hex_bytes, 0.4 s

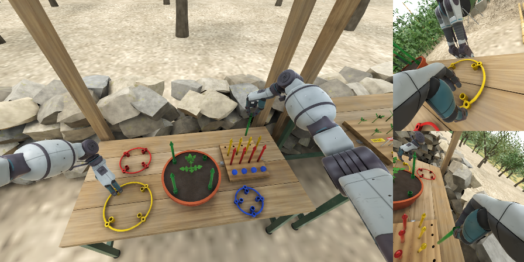R 316 584 710, 0 100 0, -86 0 51, 0, tips 21 45 153, 24 69 155, 8 55 80. L -461 843 389, 0 100 0, -79 0 61, 61, tips 22 -18 153, 34 -98 154, 9 -99 154. Head 3 46. Camera 909, 0 72 70, 100 0 0

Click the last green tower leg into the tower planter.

B54B686EE80C7F967EFFF8008008008008008008008008007FD8008008008008017CA800800800800800800800800800800800
